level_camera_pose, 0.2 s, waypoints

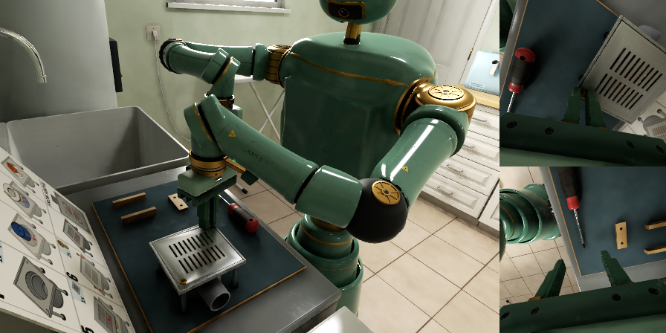R -55 367 715, -1 100 0, -81 -1 -58, 60. L -52 406 499, 0 100 -1, -61 -1 -79, 10. Base. Camera 499, 4 48 87, 100 -8 0
R486592429499600500419499442060 L487601375500600499439499421010 B500500500

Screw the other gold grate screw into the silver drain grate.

L487602374500600498439498421025
